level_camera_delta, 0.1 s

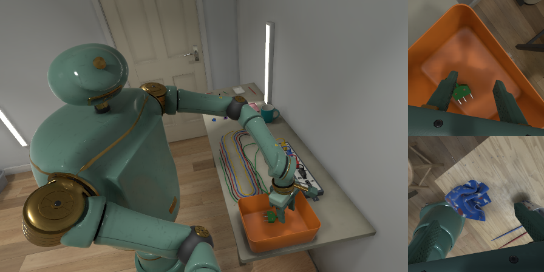R -63 632 22, 0 100 0, -24 0 -97, 110. L 191 715 475, 12 99 -10, -71 1 -70, 54. Base. Camera 839, -8 59 80, 99 14 0

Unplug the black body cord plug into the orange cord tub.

R500500500 L519478533500484499500 B500500500
